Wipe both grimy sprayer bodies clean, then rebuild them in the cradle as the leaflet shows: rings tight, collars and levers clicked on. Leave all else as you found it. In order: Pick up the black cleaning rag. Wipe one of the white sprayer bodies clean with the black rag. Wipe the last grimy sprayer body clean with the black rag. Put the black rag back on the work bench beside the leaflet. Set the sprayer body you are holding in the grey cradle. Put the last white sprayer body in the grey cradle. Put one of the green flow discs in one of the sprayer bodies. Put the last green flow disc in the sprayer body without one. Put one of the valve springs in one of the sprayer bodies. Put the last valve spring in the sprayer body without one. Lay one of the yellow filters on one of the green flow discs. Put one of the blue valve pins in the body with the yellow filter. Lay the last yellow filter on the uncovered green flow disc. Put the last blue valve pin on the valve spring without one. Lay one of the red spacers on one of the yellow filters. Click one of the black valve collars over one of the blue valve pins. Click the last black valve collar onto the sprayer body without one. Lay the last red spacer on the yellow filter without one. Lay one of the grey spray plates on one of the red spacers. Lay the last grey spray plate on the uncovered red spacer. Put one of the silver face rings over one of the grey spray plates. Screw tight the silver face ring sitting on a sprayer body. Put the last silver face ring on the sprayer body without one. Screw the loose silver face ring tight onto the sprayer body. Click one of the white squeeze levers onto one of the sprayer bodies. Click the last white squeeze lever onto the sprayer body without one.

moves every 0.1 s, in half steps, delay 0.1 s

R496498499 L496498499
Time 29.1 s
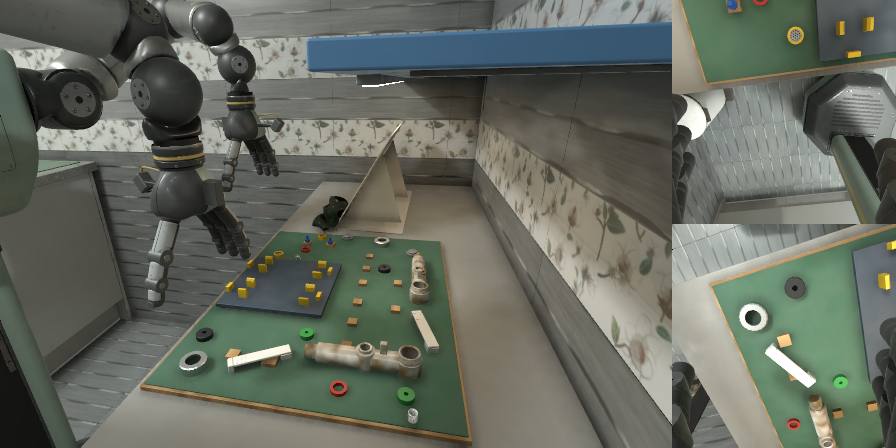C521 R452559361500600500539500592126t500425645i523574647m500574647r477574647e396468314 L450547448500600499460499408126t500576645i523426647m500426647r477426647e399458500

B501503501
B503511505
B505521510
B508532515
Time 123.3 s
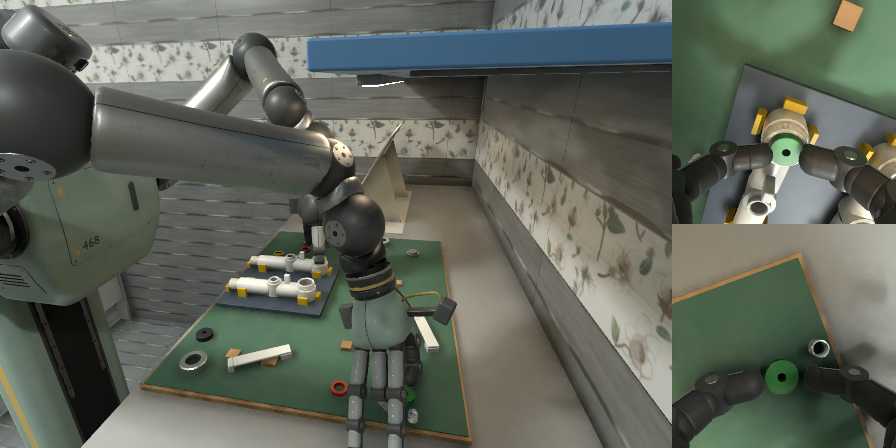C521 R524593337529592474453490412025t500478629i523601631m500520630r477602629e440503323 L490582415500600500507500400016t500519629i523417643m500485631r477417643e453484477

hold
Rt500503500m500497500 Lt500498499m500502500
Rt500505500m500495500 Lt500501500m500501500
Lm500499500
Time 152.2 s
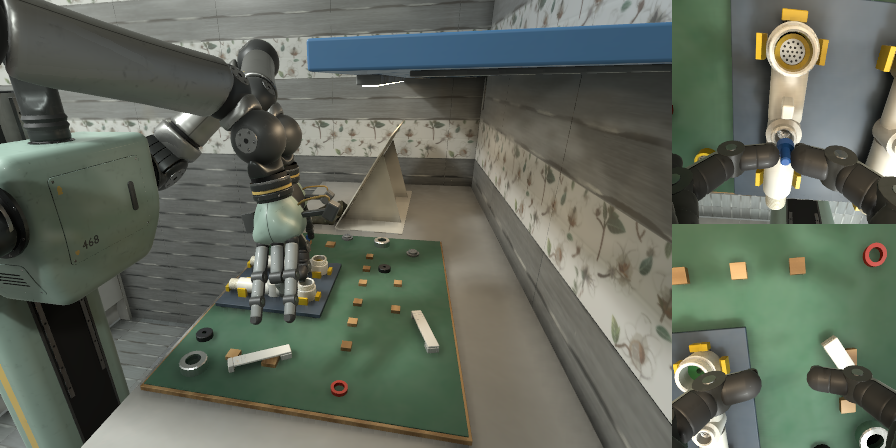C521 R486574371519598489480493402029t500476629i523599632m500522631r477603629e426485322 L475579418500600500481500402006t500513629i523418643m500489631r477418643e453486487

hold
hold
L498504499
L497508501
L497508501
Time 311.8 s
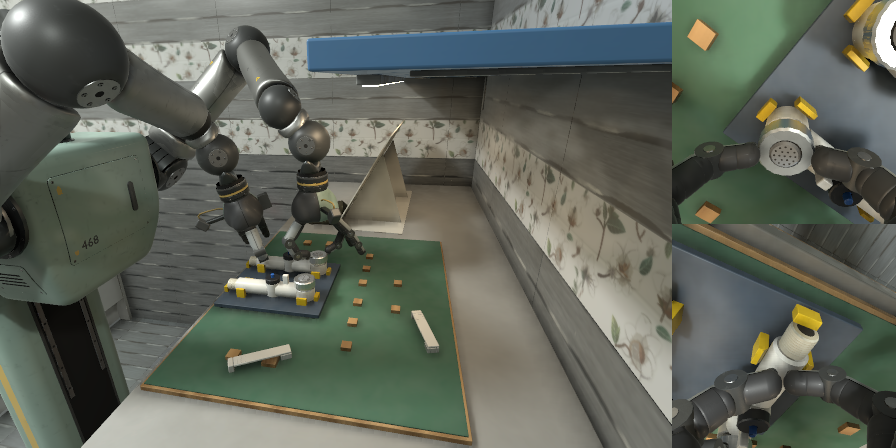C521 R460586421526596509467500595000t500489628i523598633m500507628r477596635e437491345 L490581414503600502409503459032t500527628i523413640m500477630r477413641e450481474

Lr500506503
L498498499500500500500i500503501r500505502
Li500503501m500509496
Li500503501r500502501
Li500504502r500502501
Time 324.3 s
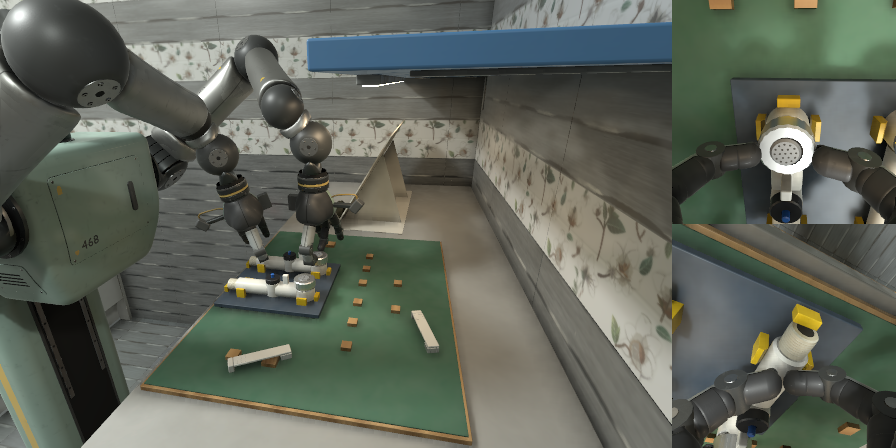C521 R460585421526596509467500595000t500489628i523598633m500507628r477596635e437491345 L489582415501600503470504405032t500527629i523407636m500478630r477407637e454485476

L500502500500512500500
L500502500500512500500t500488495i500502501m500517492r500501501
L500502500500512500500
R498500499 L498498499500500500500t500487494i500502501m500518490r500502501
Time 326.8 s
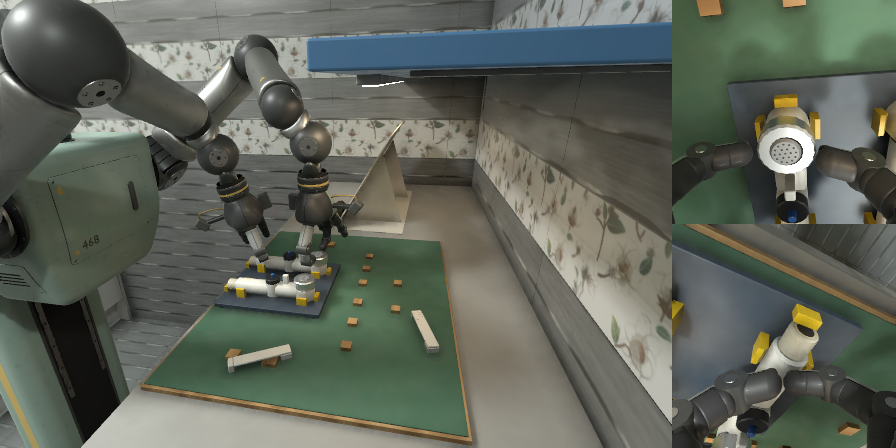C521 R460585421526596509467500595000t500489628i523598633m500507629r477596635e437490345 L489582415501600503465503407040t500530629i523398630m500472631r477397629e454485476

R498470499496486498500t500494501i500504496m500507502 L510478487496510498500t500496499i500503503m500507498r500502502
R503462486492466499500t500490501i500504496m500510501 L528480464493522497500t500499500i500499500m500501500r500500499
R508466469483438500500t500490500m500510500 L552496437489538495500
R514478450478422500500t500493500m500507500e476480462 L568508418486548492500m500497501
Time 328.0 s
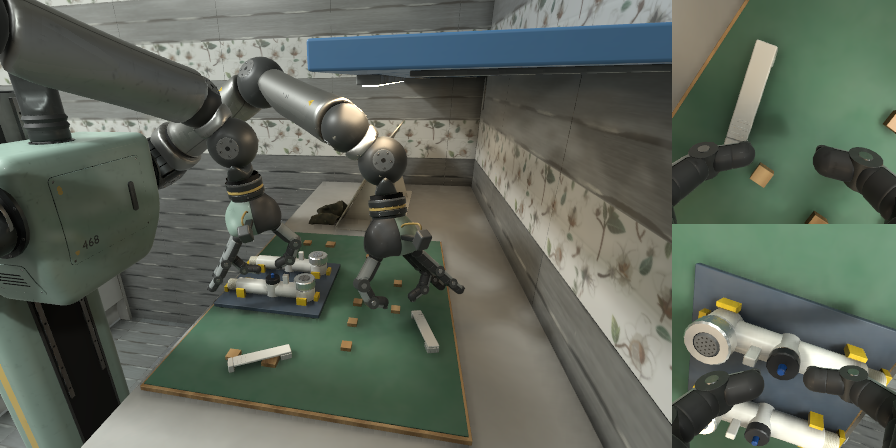C521 R471578388513599505406514468025t500478629i523597634m500520630r477596635e423482323 L529583368511595470403504474037t500528629i523398630m500474631r477401632e462501444

R519498432486414503500 L548506442490530483500
R520498435488416504500 L528504464494518489500r500498498
R521498433490416503500 L512500487
R521498433492414503500i500504497
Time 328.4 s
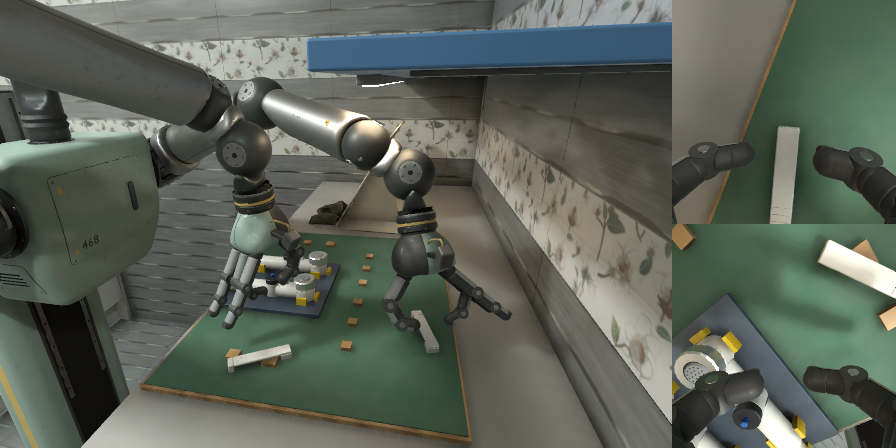C521 R475578375508600503438508422025t500478629i523597634m500520630r477596635e420480320 L536585359513592464401510489037t500528629i523398630m500474631r477399631e463508437

R520498435491414505500 L497498501r500498498
R518508440491414505500e509518484 Lr500497497
R514520450494416504500i500504496e524538473
R511532463496428505500e527536481
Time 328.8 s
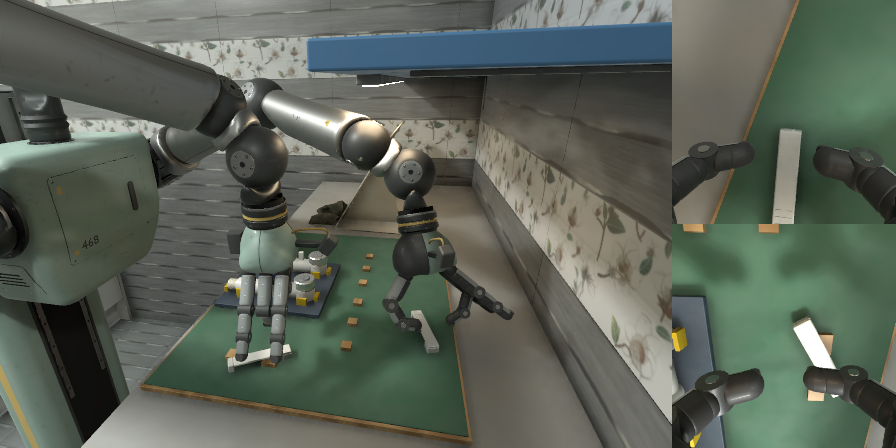C521 R480580359502600502505501400025t500478629i523600632m500520630r477596635e419483314 L536585359514592464401511489037t500528629i523398630m500474631r477399631e463508436

R506536479497444503500i500504497e526528493
R500528494497468501500i500503498e520520498
R498512499498486499500i500504497e511512500
Ri500501499
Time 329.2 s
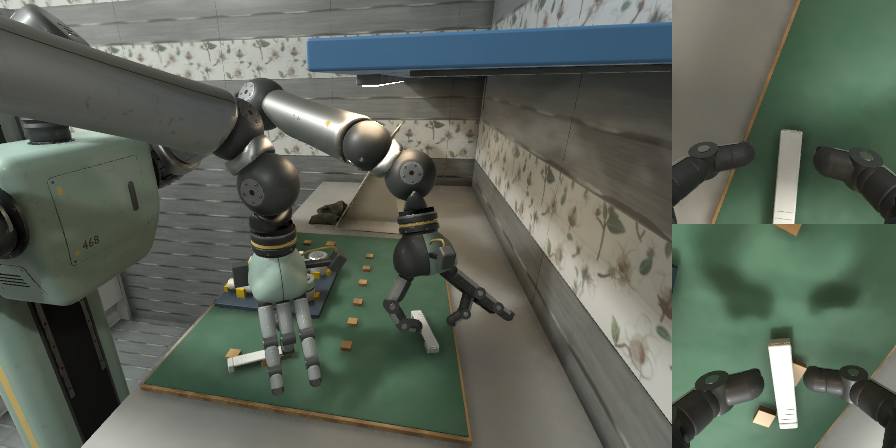C521 R481586356500600500533500406025t500478629i523602630m500520630r477596635e422488313 L536585359514592464401511489037t500528629i523398630m500474631r477399631e463508436

hold
hold
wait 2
R498498504 L498498506
hold
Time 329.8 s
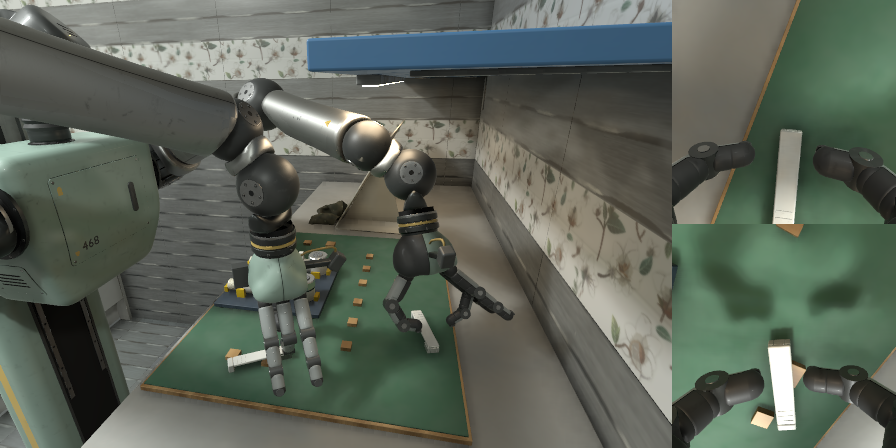C521 R481586356500600500533500406025t500478629i523602629m500520630r477596635e422488313 L536585359514592464401511489037t500528629i523398630m500474631r477399631e463508437

hold
hold
L496514500500498500500t500498500i500499499m500502500r500498498
L494530500500496500500t500495500m500505500
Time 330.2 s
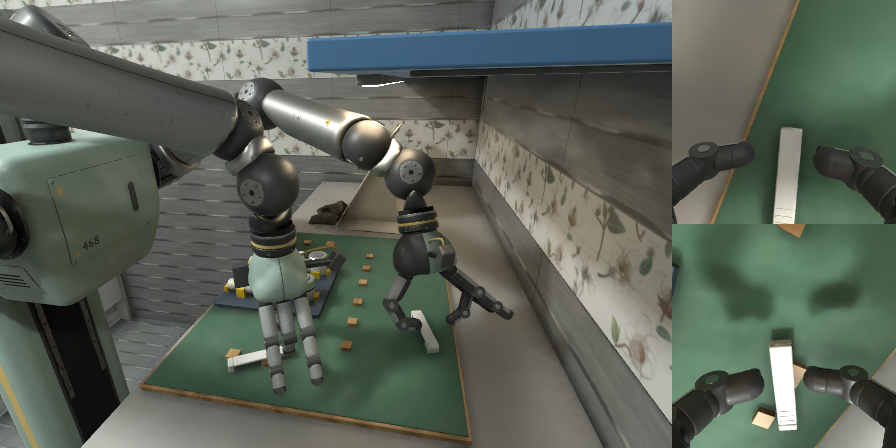C521 R481586356500600500533500406025t500478629i523602629m500520630r477596635e422488313 L536585360514592464401511489037t500528629i523398630m500474631r477399631e463508437

L494532498497496501500
L498522499t500496500m500505500
L499512502500500500500t500497500m500505500
R497498503
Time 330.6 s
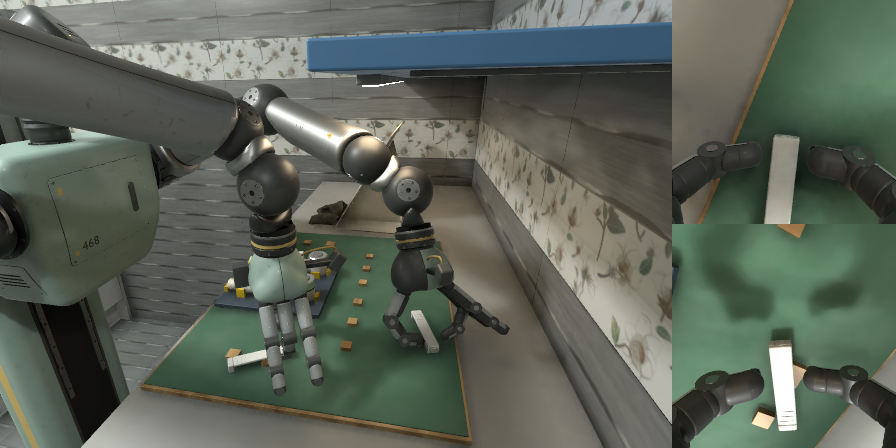C521 R481586356500600500533500406025t500478629i523602629m500520630r477596635e422488313 L536591359514592464401510487026t500523629i523399631m500480631r477400632e465511437

L497498501t500497500m500502500
Lt500500499i500499499m500503499
Lt500494497i500501501m500511495r500500499
Lt500499500i500498498m500499500r500497497
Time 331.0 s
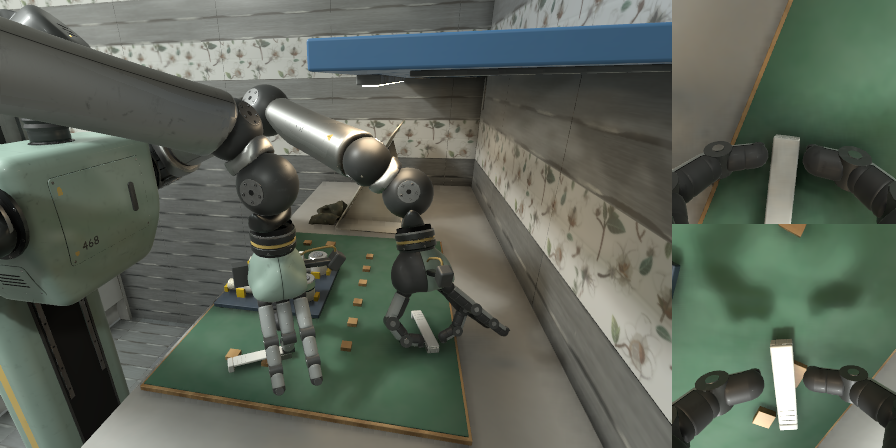C521 R481586356500600500533500406025t500478629i523602629m500520630r477596635e422488313 L536591359514592464401510487019t500521628i523399631m500485629r477401632e465511437

Lt500496500i500498498m500501501
Lt500497501m500497502
Lt500496501m500499501
Lt500496500
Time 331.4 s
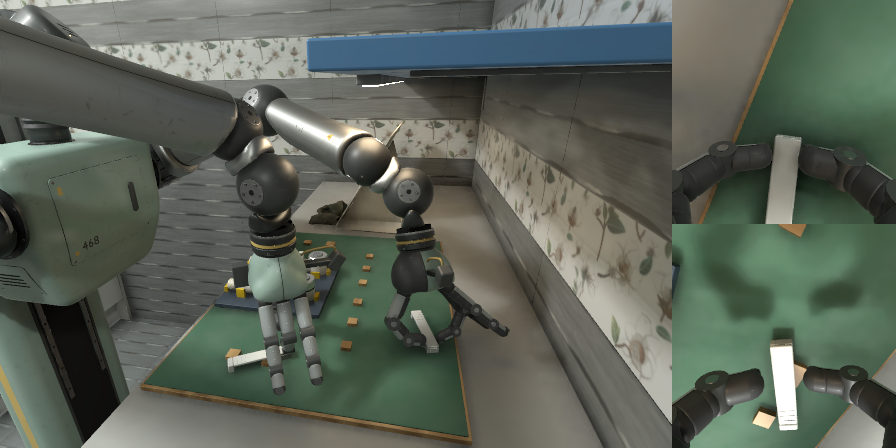C521 R481586356500600500533500406025t500478629i523602629m500520630r477596635e422488313 L536591359514592464401510487015t500518629i523400631m500485630r477401632e465511437

Lt500495500
hold
Lt500499499i500499499m500505498r500498498
Lt500496497i500501501m500511495r500501500
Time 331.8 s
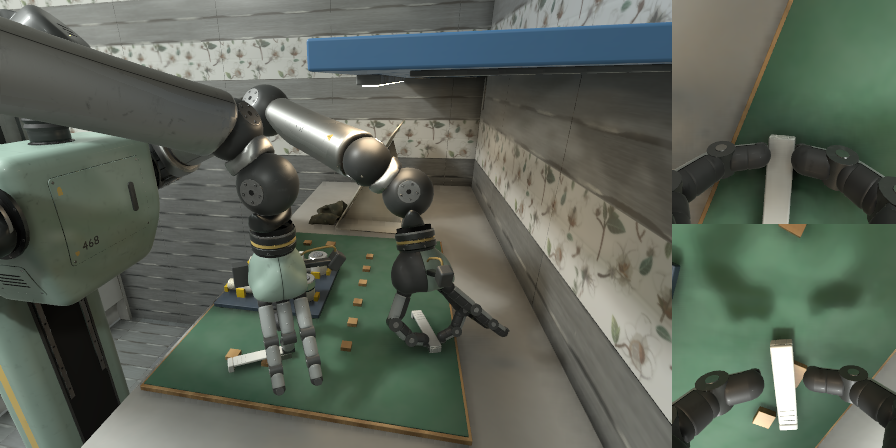C521 R481586356500600500533500406025t500478629i523602629m500520630r477596635e422488313 L536591359514592464401510487012t500514629i523400632m500484631r477401632e465511437

Lt500493495i500504504m500516492r500504503
Li500506505r500505504
Lt500491495i500507505r500504503
Lt500491494i500506505r500502502
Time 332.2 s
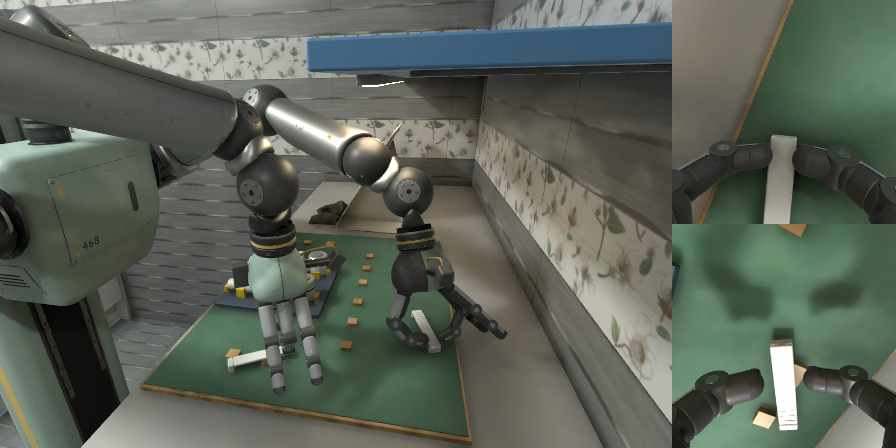C521 R481586356500600500533500406025t500478629i523602629m500520630r477596635e422488313 L536591359514592464401510487012t500515629i523406636m500485631r477408638e465511437

Li500505504m500515491r500502501
Li500506504
Li500503502r500502501
L496488505500496500500i500501500r500504503
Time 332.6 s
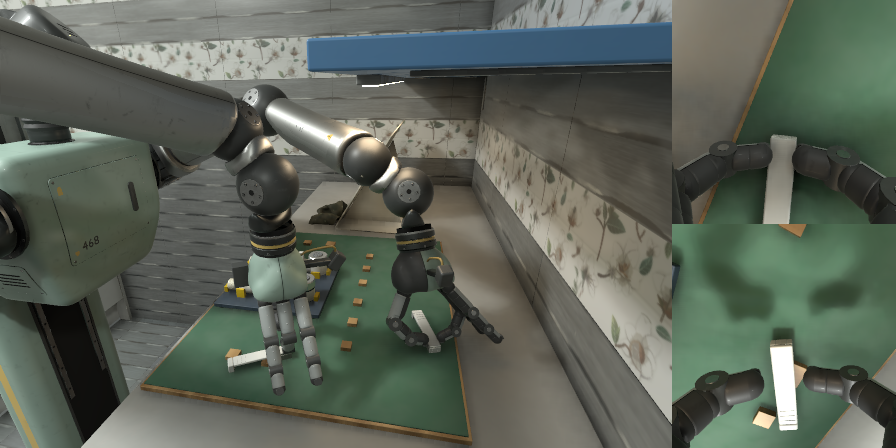C521 R481586356500600500533500406025t500478629i523602629m500520630r477596635e422488313 L536591359514592464401510487012t500515629i523414642m500485631r477411640e465511437

L494466509500492500500
L481450525502480501500
L457446554505462504500r500498499
L435456575506450507500
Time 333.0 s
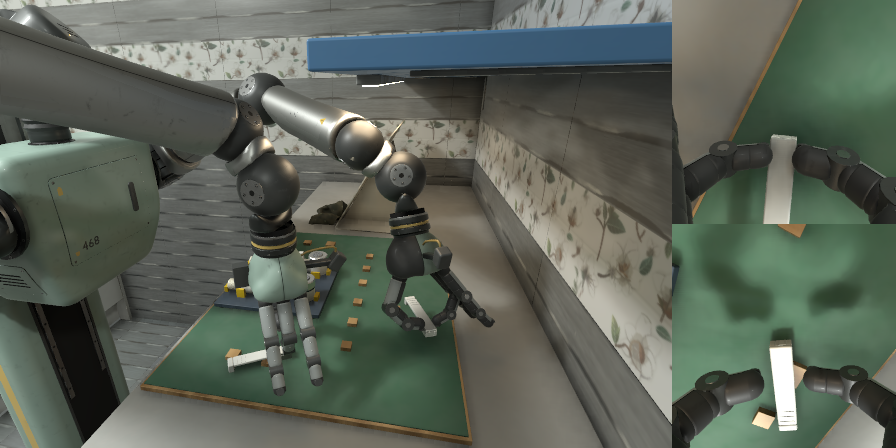C521 R481586356500600500533500406025t500478629i523602629m500520630r477596635e422487313 L532583365518593468405509471012t500515629i523416643m500485631r477414642e462501443

L426474586504450506500
L423488589505452504500
L422490591505450504500
L421488589504450502500
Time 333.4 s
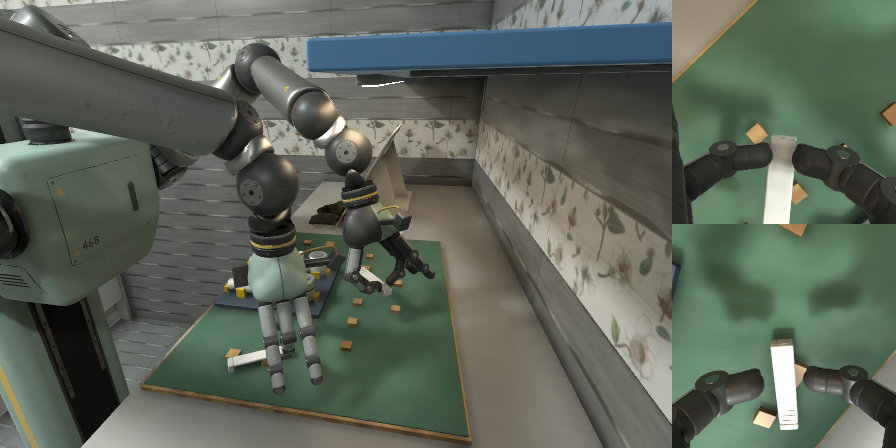C521 R481586357500600500533500406025t500478629i523602629m500520630r477596635e422488313 L517579382525594478419508441012t500515629i523416643m500485631r477413641e459491457

L421488587502452501500
L421490587501452498500
L421490587501452498500e470472553
L421490587501450498500e465472548
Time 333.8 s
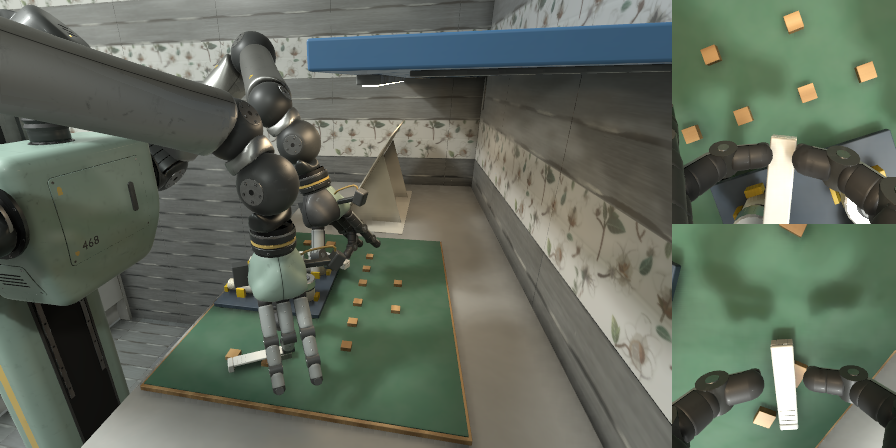C521 R481586357500600500533500406025t500478629i523602629m500520630r477596635e423488313 L498576404533594491450509414012t500515629i523416643m500485631r477413641e451482476

L421490587500450496500e466476547
L430492577500458496500
L442492563500468496500
L463494539499480497500
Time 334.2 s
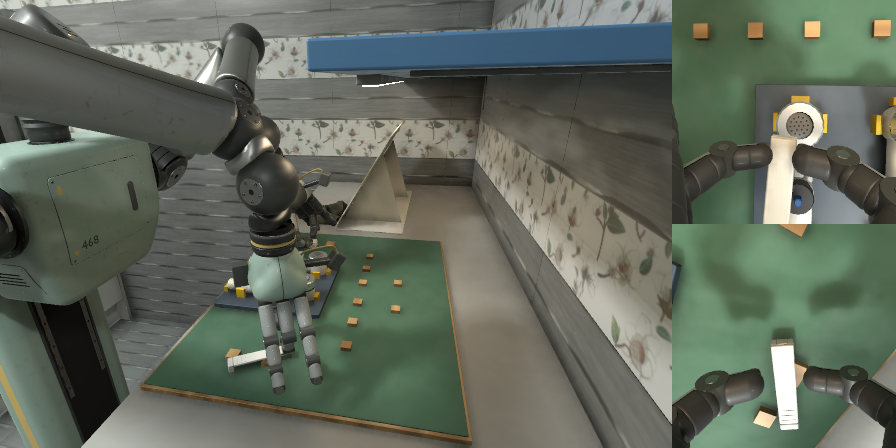C521 R481586357500600500533500406025t500478629i523602629m500520630r477596635e423487313 L485575419538592501478510403012t500515629i523416643m500485631r477413641e445478484

L485498515
hold
hold
L497498501502498501500
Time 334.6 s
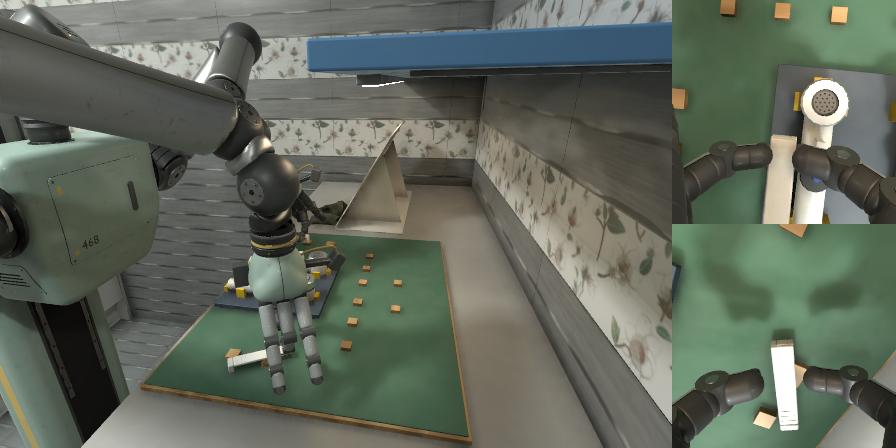C521 R481586357500600500533500406025t500478629i523602629m500520630r477596635e423488313 L482574423539592502484509402012t500515629i523416643m500485631r477413641e443477488

L496498500
hold
hold
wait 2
L498498499
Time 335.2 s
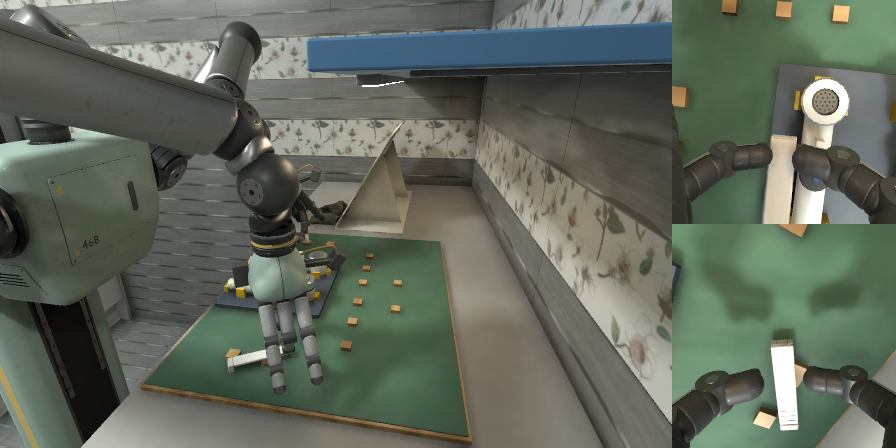C521 R481586357500600500533500406025t500478629i523602629m500520630r477596635e423488313 L482574423539592503485510402012t500515629i523416643m500485631r477413641e443477487

hold
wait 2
R497514501t500501500m500499500r500506495 L493500474498504499500
R497530501t500503499i500498501m500495498r500505496 L487500452499506497500
R498530499t500501500i500500499m500499500r500506495 L492504462
